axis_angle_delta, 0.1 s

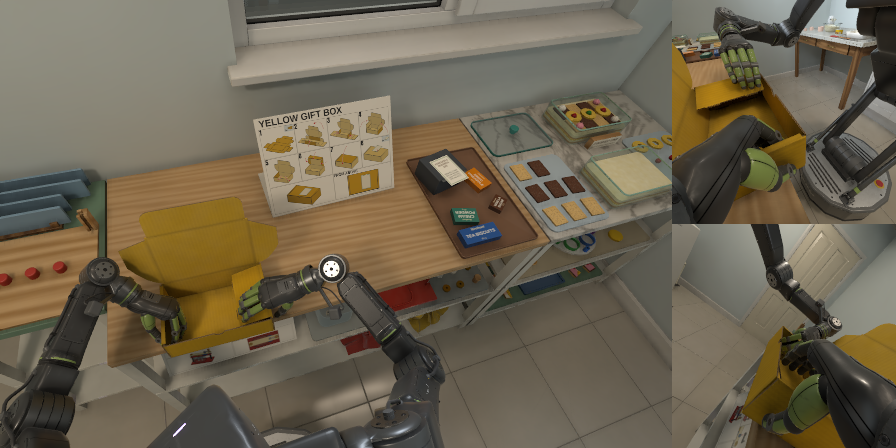R 421 -85 64, 1 46 -89, 0 89 46, 74, tips 15 3 124, 21 91 125, 4 91 125, -13 91 122, -28 93 108. L 431 139 37, -56 2 -83, 13 99 -6, 3, tips 16 -37 125, 24 -56 126, 3 -54 125, -12 -53 121, -27 -53 110. Base. Camera 41 -79 980, 53 -24 -82, -32 -95 7

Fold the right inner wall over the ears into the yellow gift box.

right position: 0.1 -0.1 -1.0; rotation: -0.99 -0.01 0.12 7.6; gripper: 7.3; thumb: 0.0 0.0 0.0; index: 0.0 0.0 0.0; middle: -0.1 0.0 0.0; ring: 0.0 0.0 0.0; little: 0.0 -0.1 0.0
left position: -0.4 0.1 -0.8; rotation: 0.13 0.99 0.08 4.5; gripper: 0.0; thumb: 0.3 -3.2 -1.5; index: -0.4 1.9 -0.8; middle: 0.1 0.5 -0.2; ring: 0.0 0.2 -0.1; little: 0.0 -0.1 0.0
base: 0.0 0.0 0.0
